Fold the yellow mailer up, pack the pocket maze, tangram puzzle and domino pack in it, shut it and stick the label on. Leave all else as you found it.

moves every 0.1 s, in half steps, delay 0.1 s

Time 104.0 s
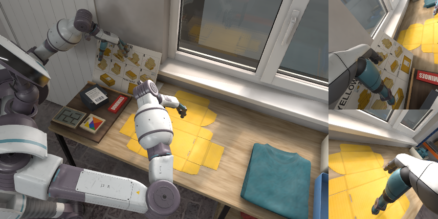C549 R515748452500600500595500531119t521486652i530630654m506630655e505716331 L438724540500600500405500470119t521513652i530370654m506370654e323738548

hold
R500492500e490526507 L500494500
R500476500e474560518 L500478500e497476502
R500460500e460574530 L500460500e495456503
R500448500e453564538 L500446500e495444506
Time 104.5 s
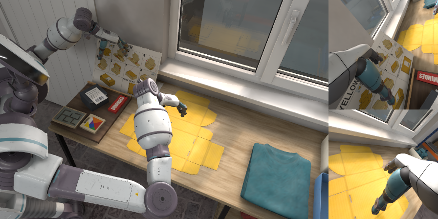C549 R515745452500600500595500531119t521486652i530630654m506630655e502721333 L438721540500600500405500470119t521513652i530370654m506370654e323736548

R500446500e451552542 L500444500e495442503
R500454500e448544541 L500452500e494448502
R498472501e444544539 L500470500500500500500e492460496
R498494501e446554538 Le492478496
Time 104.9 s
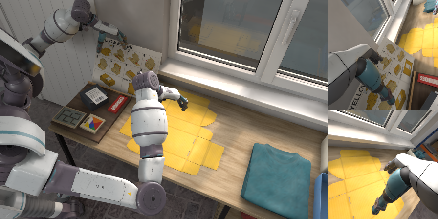C549 R515734452500600500595500531119t521486652i530630654m506630655e493732341 L438710540500600500405500470119t521513652i530370654m506370654e323724549

Re465544527 L500500500
hold
R500498500
hold
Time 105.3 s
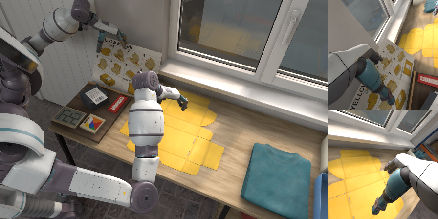C549 R515734452500600500595500531119t521486652i530630654m506630655e485740346 L438710540501600500405500470119t521513652i530370654m506370654e321722549

hold
B500499501
B499497502
B498494504
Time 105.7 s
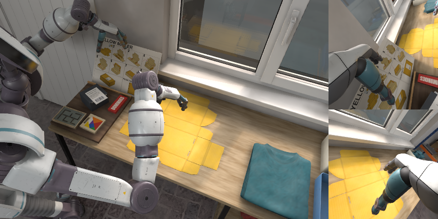C549 R515734452500600500595500531119t521486652i530630654m506630655e485740346 L438710540501600500405500469119t521513652i530370654m506370654e321722549

B498492507
B497489509
B497486511
B496484512
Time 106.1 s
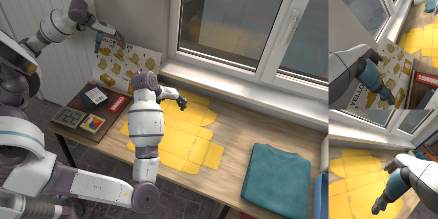C549 R514734451500600500594500533119t521486652i530630654m506630655e486740345 L435710538501600500405500468119t521513652i530370654m506370654e319722545

B496482514
B495480516
B494477518
B493475520
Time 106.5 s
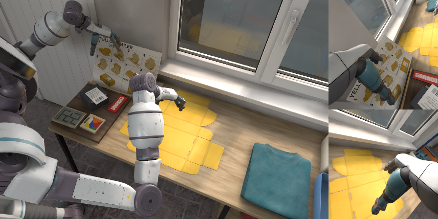C549 R512734450500600500593500537119t521486652i530630654m506630655e489740343 L429710534501600500407500464119t521513652i530370654m506370654e313722536

B493473521
B493471523
B493469524
B492467526
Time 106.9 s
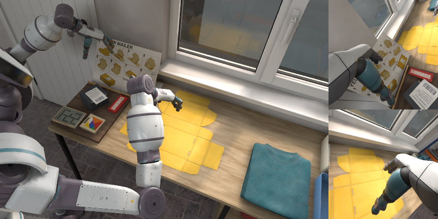C549 R508734448500600500590500543119t521486652i530630654m506630655e492740340 L421709526501600500409501458119t521513652i530370654m506370654e305722522

B492466527
B491464528
B491463529
B491462530
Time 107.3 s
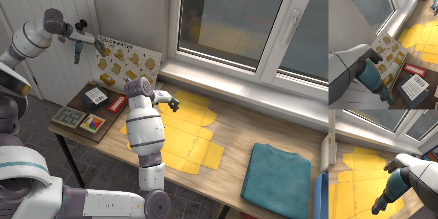C549 R505734445500600500587500550119t521486652i530630654m506630655e497740336 L411710517501600500413501451119t521513652i530370654m506370654e297722504

B491461531
B490459532
B490458532
B490458533
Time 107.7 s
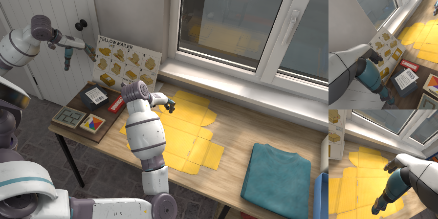C549 R501734442500600500582500557119t521486652i530630654m506630655e502740333 L401710505501600500418501443119t521513652i530370654m506370654e288722482

B490458533
B490457534
B490457534
B490457534
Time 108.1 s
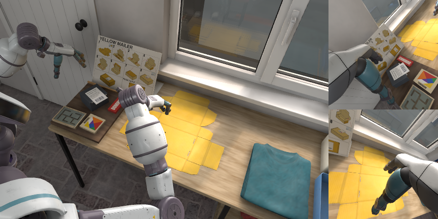C549 R497734438500600500576500565119t521486652i530630654m506630655e509740329 L392710491501600500423501436119t521513652i530370654m506370654e282722458

B490457533
B490457533
B490457533
B490458533
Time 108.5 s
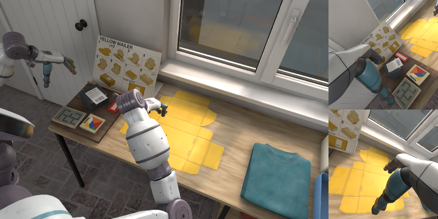C549 R493734433500600500570500572119t521486652i530630654m506630655e516740326 L384709476501600500430501429119t521513652i530370654m506370654e277722432

B490459532
B491460532
B491461531
B491462530
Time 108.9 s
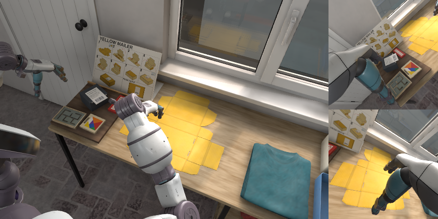C549 R490734429500600500563500578119t521486652i530630654m506630655e522740324 L377709461501600500437501423119t521513652i530370654m506370654e275722408

B491463528
B491464527
B492466527
B492468526
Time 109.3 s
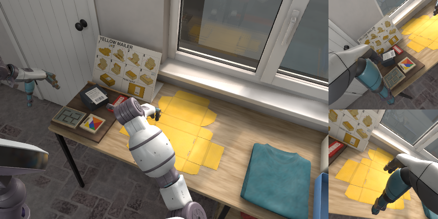C549 R488734424500600500556500583119t521486652i530630654m506630655e529740323 L373709447501600500443501418119t521513652i530370654m506370654e276722386

B493470524
B493472522
B494474520
B494476519
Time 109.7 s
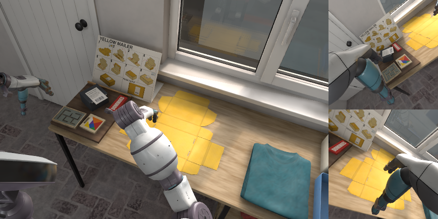C549 R486734421500600500550500586119t521486652i530630654m506630655e534740322 L370709436501600500449501414119t521513652i530370654m506370654e277722367

B494478517
B495480516
B496483513
B496485512
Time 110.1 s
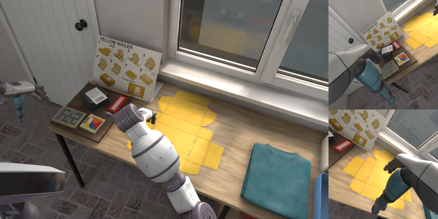C549 R485734418500600500546500589119t521486652i530630654m506630655e538740322 L368709428501600500453501412119t521513652i530370654m506370654e279722354

B497488510
B497490508
B498493505
B499495504
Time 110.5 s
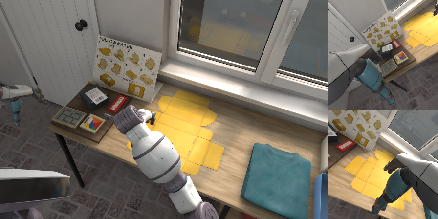C549 R485734417500600500544500590119t521486652i530630654m506630655e540740322 L368709423501600500455501410119t521513652i530370654m506370654e280722346

hold
hold
hold
hold
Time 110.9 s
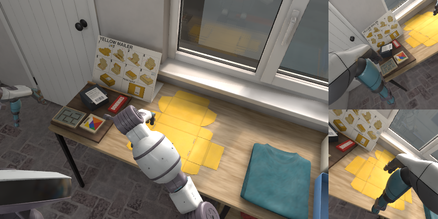C549 R485734417500600500543500590119t521486652i530630654m506630655e541740322 L368709423501600500456500410119t521513652i530370654m506370654e281722345

hold
hold
hold
hold
R524508510516498509500t500502501i500498501m500498500 L543492523501484480500t500499500i500501500
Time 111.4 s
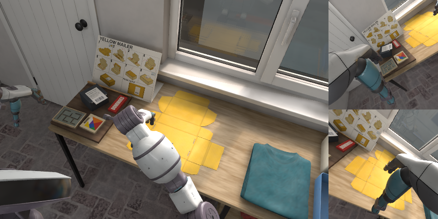C549 R485734417500600500543500590119t521486652i530630654m506630655e540740322 L367709423501600500456500410119t521513652i530370654m506370654e281722345

R550516519530496515500t500506501i500496501 L586484547504468461500t500494501i500504501m500502500
R568524523538494520500t500501500i500499500m500499500 L612480559504458451500t500499500i500501500m500501500
R569524525539494521500t500502500i500498500m500496500 L616480558503458449500t500498501i500502501m500505500
R563524524541494520500t500502500i500497500m500495500 L612482559505458448500
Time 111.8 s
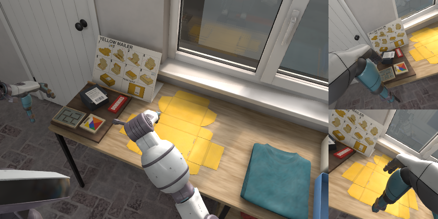C549 R492736421492598516542489590116t522491653i530626654m506629654e546746310 L382707430522598503474509404117t522510653i530373654m506371654e283720351

R562524525541494520500t500505501i500495501m500495500 L611482557505458448500t500497501i500504501m500501500
R563524524542494522500t500504501i500496500m500495500 L614482555507458447500m500502500e590570562
R568526523542494522500t500509502i500495501m500498500 L618482554507458447500t500494501i500501500e618592564
R568528521542494522500t500501500i500500499 L621484554505458448500t500499500m500501500
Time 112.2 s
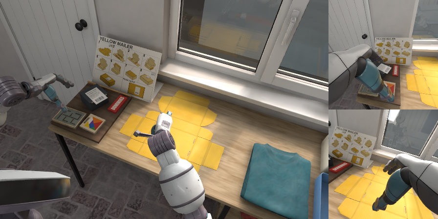C549 R504740427478589541540470586108t522494653i530622655m506623654e551754289 L405703442552584515508513401113t522508653i530377655m506374654e295727363

R568530521541496520500t500503500i500498500m500497500e501528414 L621484554505458448500t500497499i500502499m500504500
R569530518542496522500i500497500m500495500 L620484553505458448500t500499499i500504499m500504500
R569530515541494520500t500503499i500495500m500495500 L619488551505458448500t500497500m500505500
R570530512533494519500i500495500m500495500 L616496548505456448500t500496500i500502500m500502500
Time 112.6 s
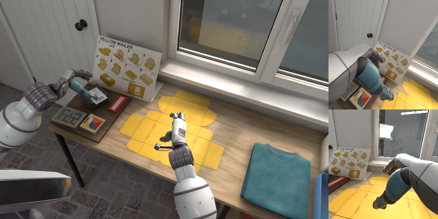C549 R517745432465570562542453577101t522498654i530619655m506619654e552759273 L429699454571561535540506408105t522504653i530379655m506378654e326747374

R570528512521496520500t500503500i500496500m500495500 L610508545505456448500t500488501i500506501m500504500e680580489
R566526510503498518500t500505500i500496500m500495500 L599524541507456447500t500498500i500503500m500503500e670574467
R561520511489498515500t500509501i500496500m500498500 L588538536506462452500t500496500i500505500m500503500e648564453
R560516509482498513500t500518501i500490501m500496500 L576552535503492473500t500489500i500509500m500505500e572536467
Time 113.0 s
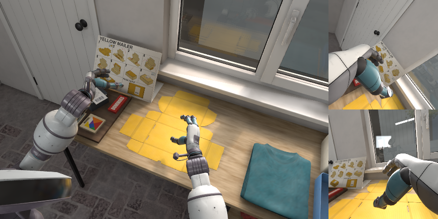C549 R530750435455555570547448571091t522502653i530613655m506613654e556756266 L451700465574533558564488424093t522496654i530384655m506382654e362762373

R562516508480498514500t499500500i500499500m500497500 L561560538502524499500t499500500i500502500m500503500e487502495
R559520505479498512500t500499499i500497500m500495500 L542574539499546516500t500499500i500502500e423478515
R559518505479496512500t500498499i500500499m500499500 L532582536499556523500t500505499i500498500m500502500e401464523
R564522501478496513500t501512500i500492500m500497500 L523588530499558523500e396454526
